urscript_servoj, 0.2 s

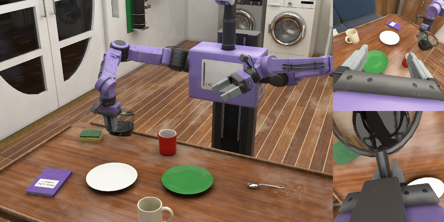R joints 118 66 55 98 70 102 -8, 490 -377 103, -9 -1 -100, -5 100 0, 20. L joints 158 73 43 139 89 31 10, 450 102 331, 59 -69 -42, -77 -64 -4, 94. Torso joints 652. Camera 1798 553 897, -81 -41 -41, -44 90 -2
servoj([2.0633, 1.1560, 0.9676, 1.7065, 1.2213, 1.7856, -0.1313]) # right
rq_move(200) # right
servoj([2.7609, 1.2722, 0.7541, 2.4254, 1.5545, 0.5466, 0.1722]) # left
rq_move(0) # left
set_torso([0.652])

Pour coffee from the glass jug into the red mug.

servoj([2.1649, 1.2055, 0.9743, 1.7664, 1.1861, 1.8634, -0.1493]) # right
rq_move(254) # right
servoj([2.7627, 1.2751, 0.7526, 2.4274, 1.5506, 0.5486, 0.1734]) # left
